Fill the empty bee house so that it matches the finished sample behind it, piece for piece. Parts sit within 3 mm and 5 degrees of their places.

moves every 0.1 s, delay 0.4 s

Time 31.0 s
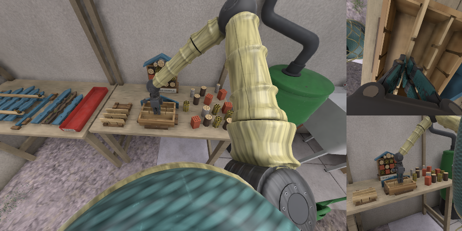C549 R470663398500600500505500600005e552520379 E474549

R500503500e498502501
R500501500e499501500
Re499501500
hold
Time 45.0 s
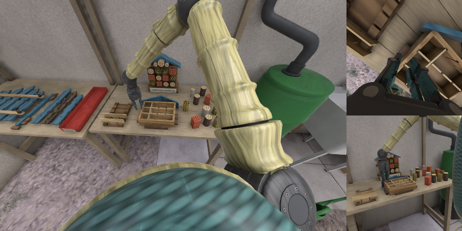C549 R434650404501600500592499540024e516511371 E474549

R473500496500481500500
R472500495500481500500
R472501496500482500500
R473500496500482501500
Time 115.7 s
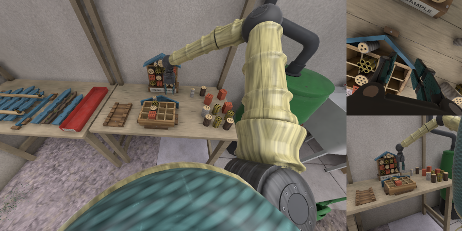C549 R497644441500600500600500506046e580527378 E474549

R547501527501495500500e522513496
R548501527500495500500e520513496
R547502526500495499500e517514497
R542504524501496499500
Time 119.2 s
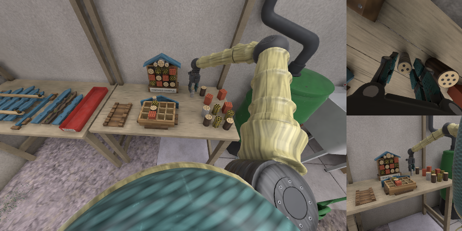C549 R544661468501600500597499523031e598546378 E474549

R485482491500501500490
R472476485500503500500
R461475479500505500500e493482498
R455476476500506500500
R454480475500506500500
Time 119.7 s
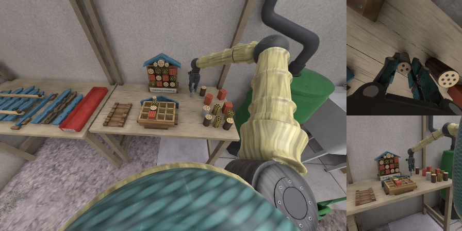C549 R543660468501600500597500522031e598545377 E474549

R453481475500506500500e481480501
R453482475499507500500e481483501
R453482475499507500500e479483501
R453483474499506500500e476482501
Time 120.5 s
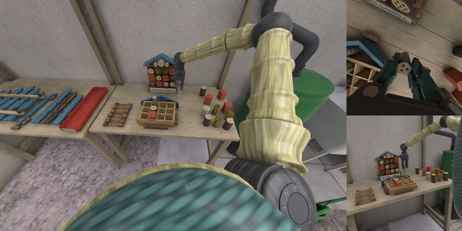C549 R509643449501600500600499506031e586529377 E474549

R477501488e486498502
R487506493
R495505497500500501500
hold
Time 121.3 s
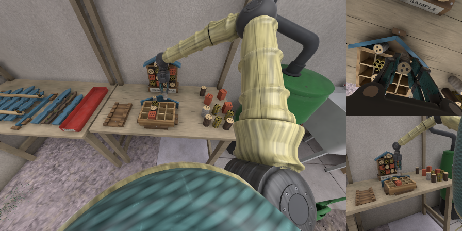C549 R483639435501600500600499495031e570521378 E474549

hold
hold
hold
hold
hold
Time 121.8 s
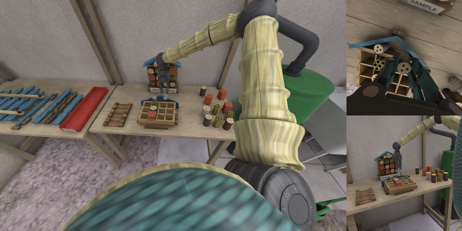C549 R483639435500600500600500495031e570521378 E474549

hold
R501502500
R501506500
R501510500
R500513500
R499516500
R499518500
R500518499e497510505
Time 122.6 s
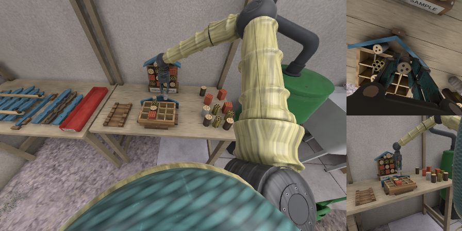C549 R483640435500600500600500495031e570522379 E474549

R500518499e498511505
R500518500e497510504
R500518500e495509504
R500514500e496507503
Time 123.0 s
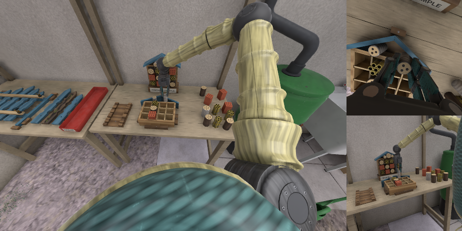C549 R483648436501600500600499495031e568526381 E474549

R500511500e498505502
R500508499e498505502
R500505499e499503501
Re499501501
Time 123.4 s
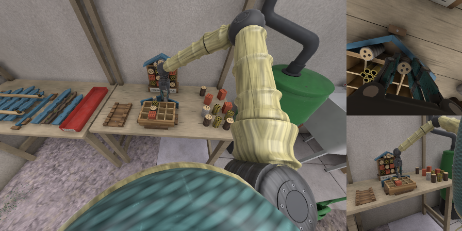C549 R483655435500600500600500495031e566529382 E474549

hold
hold
hold
hold
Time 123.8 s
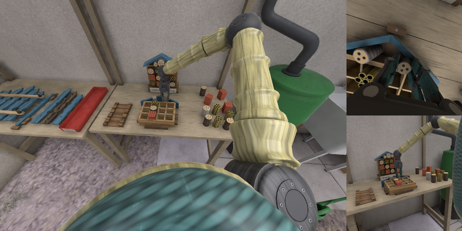C549 R483658435500600500600500495031e565531383 E474549

hold
R499500500500501500510
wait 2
R500500499
R500498499
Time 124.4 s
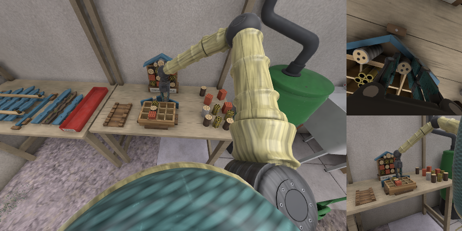C549 R483659435500600500600500495031e565531383 E474549

R500488500
R501476499500499500528e509489494
R508466496500498500500e518483490
R518463493500496500500e527481487
R533474489500490500500e539487486
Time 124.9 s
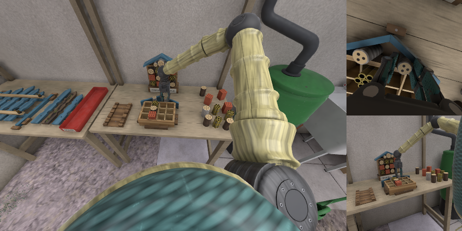C549 R483659435500600500600500494041e565531383 E474549

R547491484500486499500e549496485
R553500482500484499500
R554501482500483500500
R553501482499483500500e553507480
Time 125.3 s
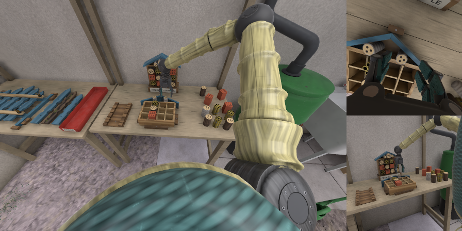C549 R489644434500600500600500499069e577523378 E474549

R552501481499484499500e553510478
R553502481500484499500e554512475
R553502482500484499500e554515472
R554502482499483499500
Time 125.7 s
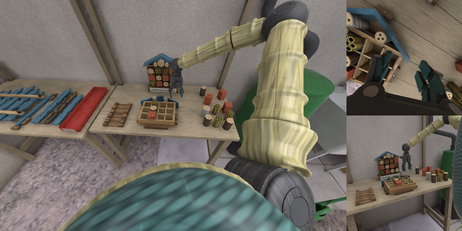C549 R508644427500600501598500520069e595523371 E474549

R553502482499483499500
R553503482500484499500
R551505483500485499500e551534462
R544508484500487499500e543538466
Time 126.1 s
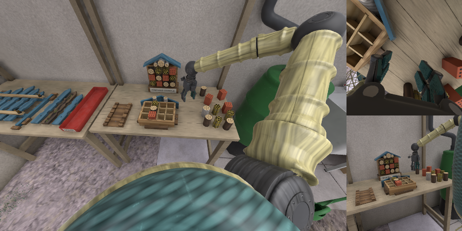C549 R534645419500600500589500546069e624531357 E474549

R536511488499489499500e533536472
R523512492e520527483
R511511496500498499500
R503506498
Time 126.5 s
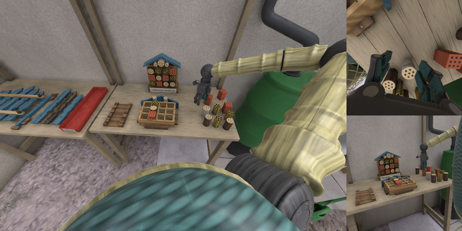C549 R556646412500600501576500565069e646545342 E474549

hold
R498499499500500499500
hold
hold
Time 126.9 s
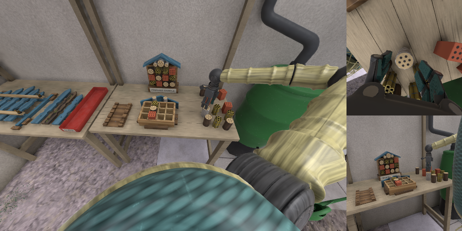C549 R564652408500600500570500571069e651553336 E474549

hold
hold
hold
hold
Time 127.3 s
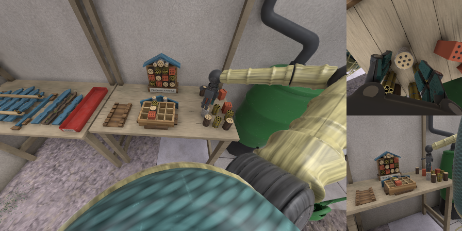C549 R564652408501600500570500571069e651552337 E474549

hold
R499503500
R499509500
R499517500
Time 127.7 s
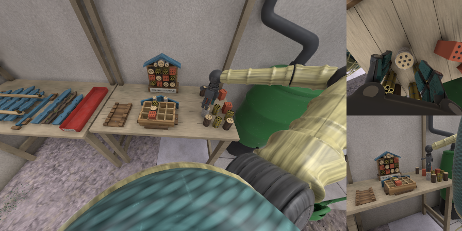C549 R564652409500600500570500571069e652553337 E474549

R500522500
R500519500
R500512500
R499504500
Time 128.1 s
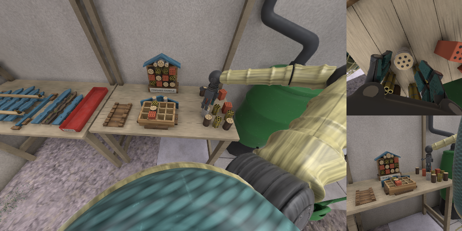C549 R565655409501600500570500571069e650552339 E474549

hold
R499499499
R499499499500500500477
hold
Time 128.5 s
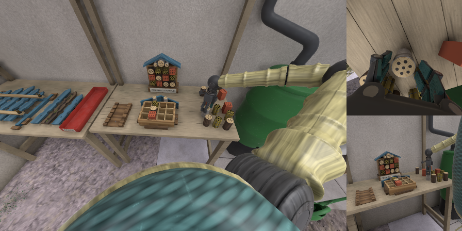C549 R565662409501600500570500571069e648551341 E474549

R500500500
hold
hold
hold
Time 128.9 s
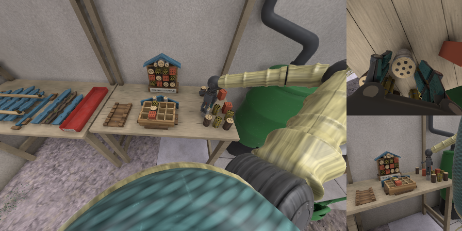C549 R565662409500600500570500571069e648551341 E474549

R500500499500500500490
R499498499
R498488500e502501497
R496475501e503499495
R487463503500498500500e497488500
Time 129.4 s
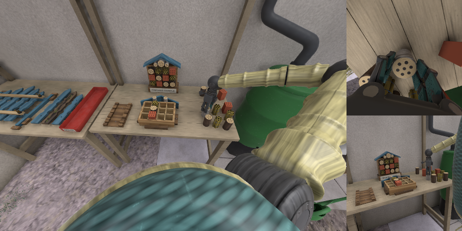C549 R565662409500600500570500571054e648551341 E474549

R477456506500495500500e488476508
R466460511500493499500e475466519
R456467514500491499500
R450476515500489500500
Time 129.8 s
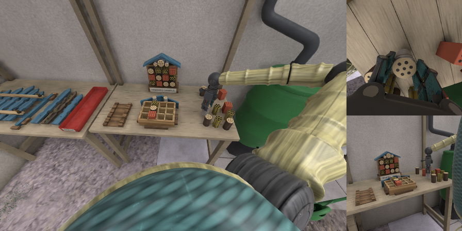C549 R563654409500600500570500572054e649551339 E474549

R447482515500488501500
R447487515500488501500e454478530
R448491517500488501500e454485529
R448494518501488501500e453488528
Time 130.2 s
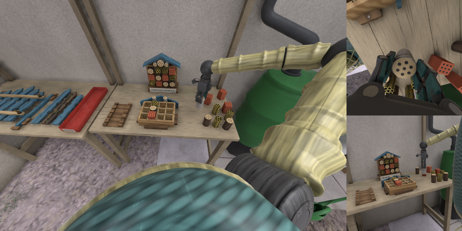C549 R548639414501600500561499579054e638537346 E474549

R448495518501488501500e453492526
R446493517501488501500e452493524
R446492517500488501500e453496522
R447492517501488500500e453498520
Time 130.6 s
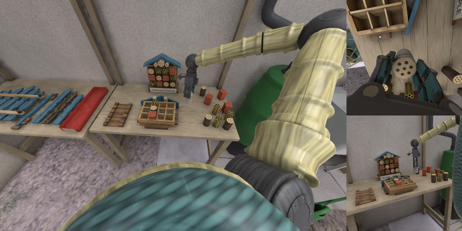C549 R526634421501600499546500589054e618526360 E474549

R448493518501487500500
R449495518501488501500
R449496517500489501500
R455499515500490501500e459508514
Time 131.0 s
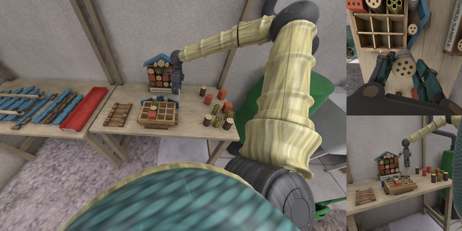C549 R500631429501600499527500596054e592522373 E474549

R463503513501492500500e468510511
R477506509501495500500
R489507505
R496504502
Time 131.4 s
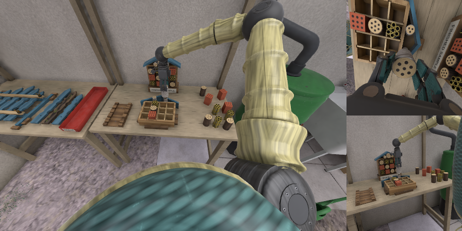C549 R479630436501600499510501599054e572524379 E474549

R499501500501500501500
hold
hold
hold
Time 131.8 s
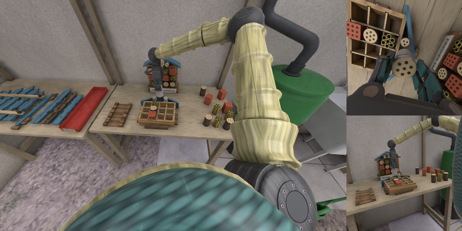C549 R471633439501600500506500600054e565527381 E474549

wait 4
R501499500
hold
hold
hold
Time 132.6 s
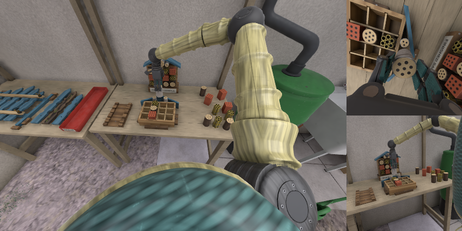C549 R471633439500600500506500600054e565527381 E474549

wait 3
R500502499
R500506499
R500510499
R500512499
R500515499
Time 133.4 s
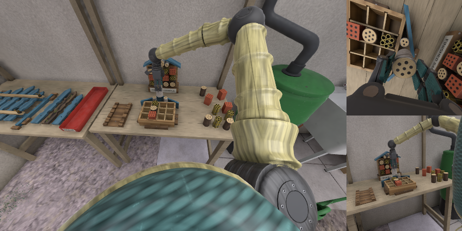C549 R472633439500600500506500600054e565527381 E474549

R499516500
R499517500
R499516500e498510504
R500515499e498510504
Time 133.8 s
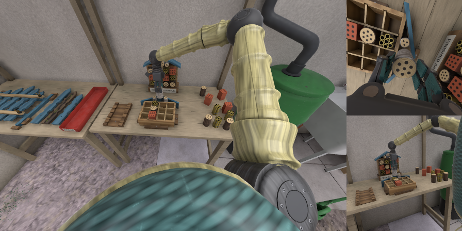C549 R472637439501600500506500600054e564528382 E474549

R500516499e497509503
R500516499e496508503
R499516499e496510504
R499516499
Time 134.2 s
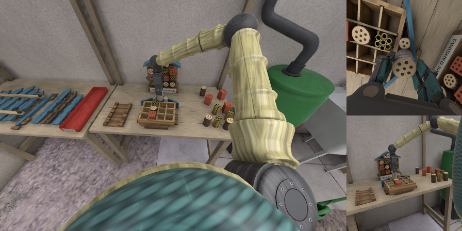C549 R472645439501600500506500600054e563532383 E474549

R500516499
R500512500
R500510500
R500507500
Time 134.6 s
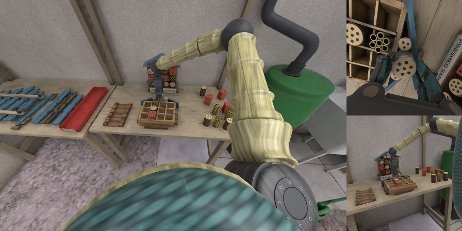C549 R472652439501600500506500600054e562535385 E474549

R500504500
R500501500
hold
hold
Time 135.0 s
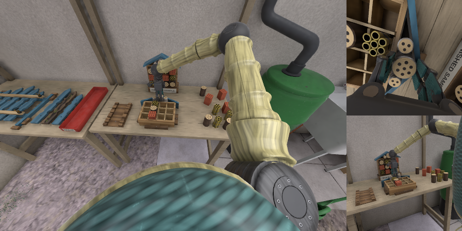C549 R472658439500600500505500600054e560539386 E474549

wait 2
R500501499500500500510
R500501499500500499509
hold
R499499500
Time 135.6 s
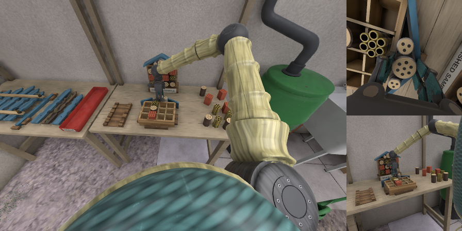C549 R472659439500600500505500600054e560539386 E474549

R500493500
R500482500
R503469499500501501500e512486495
R507459497e519482492
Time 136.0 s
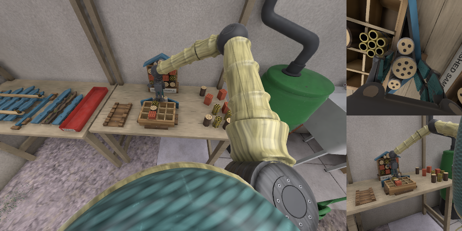C549 R472659439501600500505500600063e559539386 E474549

R521463494e528482490
R538481491500501500500e539487488
R551496489500503500500e547493487
R556502488499503499500e549497486
